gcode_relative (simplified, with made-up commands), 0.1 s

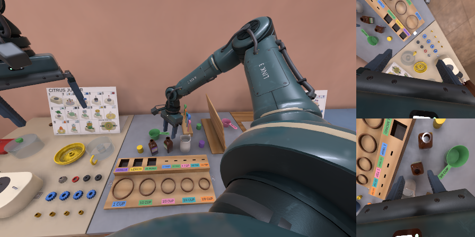R 458 -296 137, -2 20 -98, 100 1 -2, 56. L 480 27 398, 0 0 -100, 0 100 0, 110. Base. Head -40 38. Camera 96 -55 564, 61 -50 -61, -64 -77 0

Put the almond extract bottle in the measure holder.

T1 G91 G1 X-0.1 Y0.4 Z-0.4
